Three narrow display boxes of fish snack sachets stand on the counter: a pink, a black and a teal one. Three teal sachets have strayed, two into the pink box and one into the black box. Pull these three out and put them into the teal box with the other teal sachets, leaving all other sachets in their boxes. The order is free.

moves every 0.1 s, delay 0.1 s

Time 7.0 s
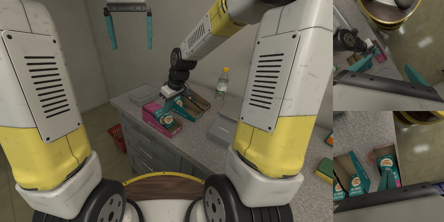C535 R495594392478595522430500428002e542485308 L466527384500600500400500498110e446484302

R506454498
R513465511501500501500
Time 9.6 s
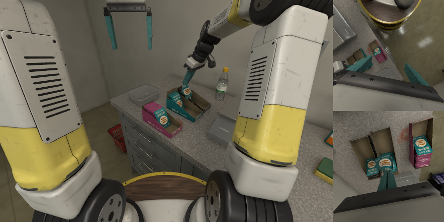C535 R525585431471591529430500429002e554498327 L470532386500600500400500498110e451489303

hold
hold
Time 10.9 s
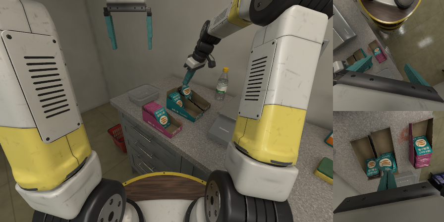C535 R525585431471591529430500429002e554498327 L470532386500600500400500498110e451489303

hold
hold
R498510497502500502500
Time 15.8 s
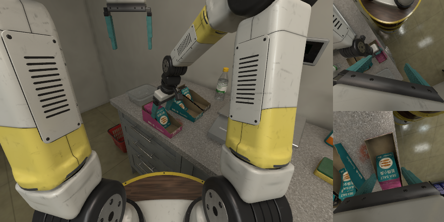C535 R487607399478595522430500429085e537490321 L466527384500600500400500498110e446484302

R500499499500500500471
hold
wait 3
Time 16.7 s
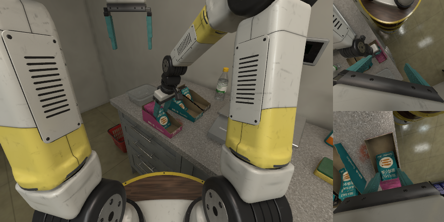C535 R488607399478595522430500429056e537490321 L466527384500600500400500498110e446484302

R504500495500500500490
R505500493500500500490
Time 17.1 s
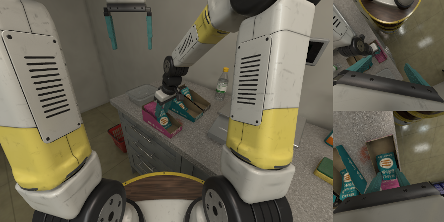C535 R489607397478595522430500429046e538489319 L466527384500600500400500498110e446484302

R506502493500500500490
R505502494500500500490
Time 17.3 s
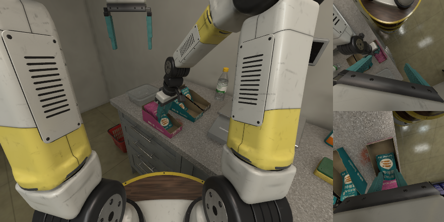C535 R495612397478595522430500429036e543493320 L470532386500600500400500498110e451489304

R503500497500500500490
R501499498500500500490
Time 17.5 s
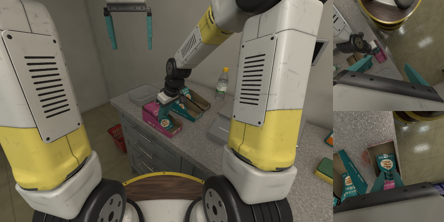C535 R496612396478595522430500429026e543493320 L470532386500600500400500498110e451489304

R500499499500500500490
R500500499500500500492
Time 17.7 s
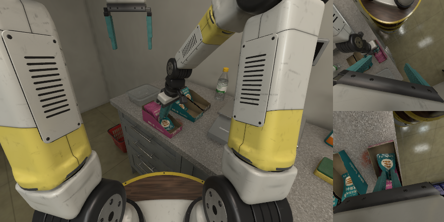C535 R496612396478595522430499429016e543493319 L470532386500600500400500498110e451489304

R500500499500500500492
R500500499500500500495
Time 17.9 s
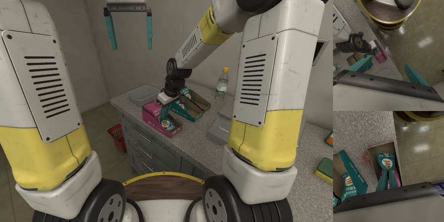C535 R496612396478595522430499429007e543493320 L470532386500600500400500498110e451489304

hold
R500499499
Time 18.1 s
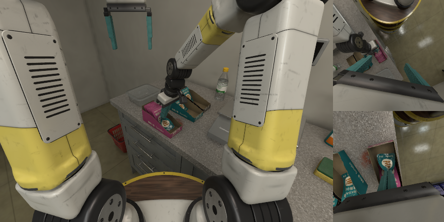C535 R496613396478595521430499429002e543493320 L470532386500600500400500498110e451489303

hold
hold
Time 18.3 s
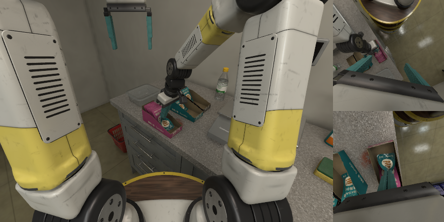C535 R496612396478595521430499429002e543493320 L470532386500600500400500498110e451489303

hold
R501487499
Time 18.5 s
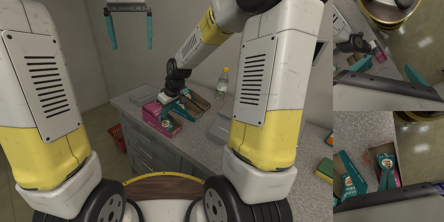C535 R496612396478595521430499429002e543493320 L470532386500600500400500498110e451489304

R502473498
R503459497
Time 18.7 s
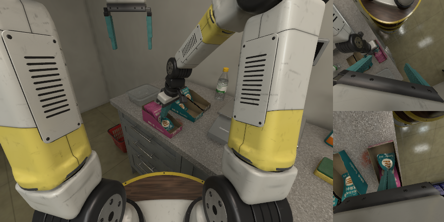C535 R492604395477595522430499429002e540487315 L466527384500600500400500498110e446484302

R504450497
R508447500
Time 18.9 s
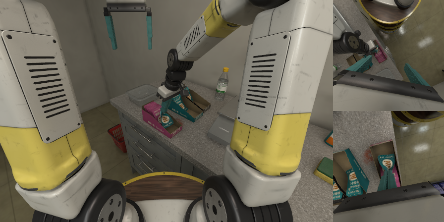C535 R492595394477595522430500429002e541485308 L466527384500600500400500498110e446484302

R513452505501500500500
R523470520502500501500
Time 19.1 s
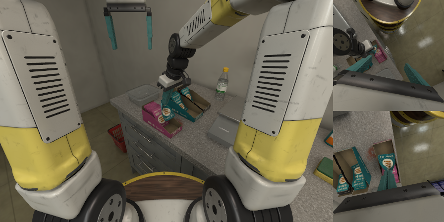C535 R499587396477595522430500429002e547489305 L470531386500600500400500498110e451489304

R531489534502500502500
R535500541502499503500
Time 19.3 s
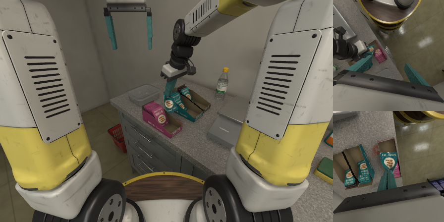C535 R505582402476594523430500429002e548490308 L470531386500600500400500498110e451489304

R535503542503499503500
R535504541503500503500
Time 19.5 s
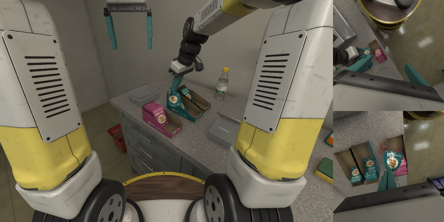C535 R513583411474593524430499428002e550492314 L470532386500600500400500498110e451489304

R533504539503500502500
R527503532503500502500
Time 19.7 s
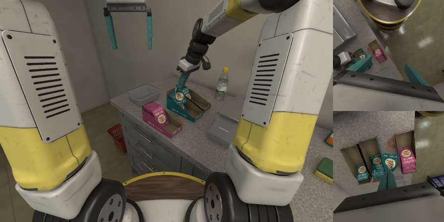C535 R520584420472593526430499428002e552495321 L470532386500600500400500498110e451489303

R519501522
R510500511
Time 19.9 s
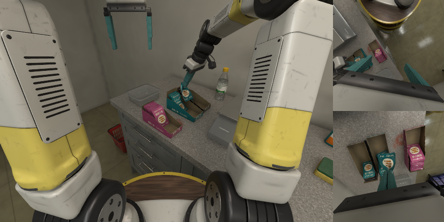C535 R526585427471592527431499428002e554497324 L470532386500600500400500498110e451488303

R503500503501500500500
R500500499
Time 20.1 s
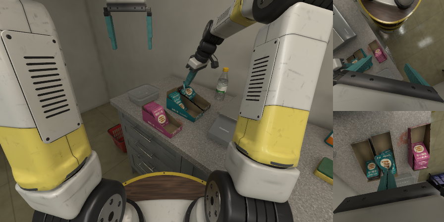C535 R527585429471591528431500428002e554497325 L470532386500600500400500498110e451488303

hold
hold
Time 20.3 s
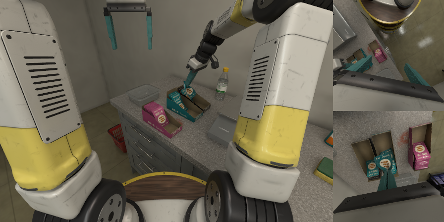C535 R527585429471591528431500428002e554497325 L470531386500600500400500498110e451489303

hold
hold
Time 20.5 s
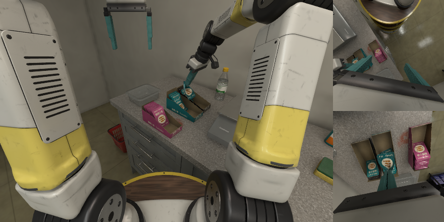C535 R527585429471591528431500428002e554497325 L470532386500600500400500498110e451489303

hold
hold
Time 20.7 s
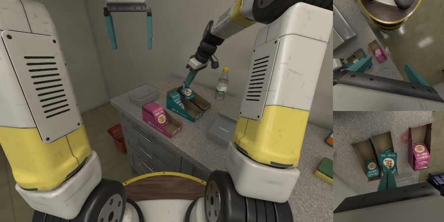C535 R527585429471591528431500428002e554497325 L470532386500600500400500498110e451489303

hold
hold
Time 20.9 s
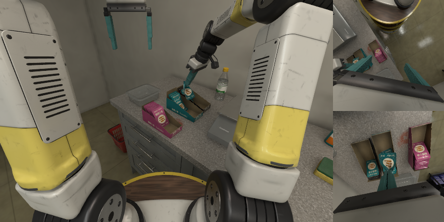C535 R527585429471591528431500428002e554497325 L470532386500600500400500498110e451489303

hold
hold
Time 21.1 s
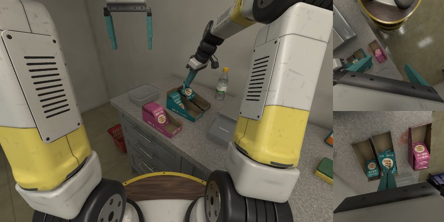C535 R527585429471591528431500428002e554497325 L470532386500600500400500498110e451489303

hold
hold
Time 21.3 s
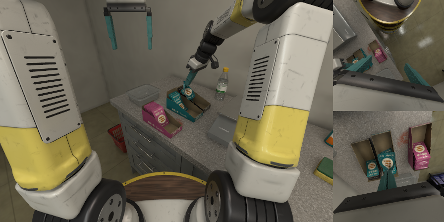C535 R527585429471591528431500428002e554497325 L470532386500600500400500498110e451489303

hold
hold
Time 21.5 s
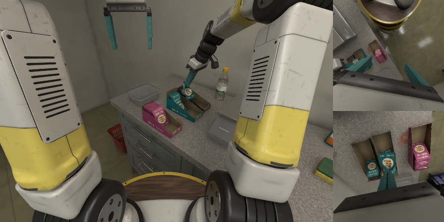C535 R527585429471591528431500428002e554497325 L470532386500600500400500498110e451489303

hold
hold
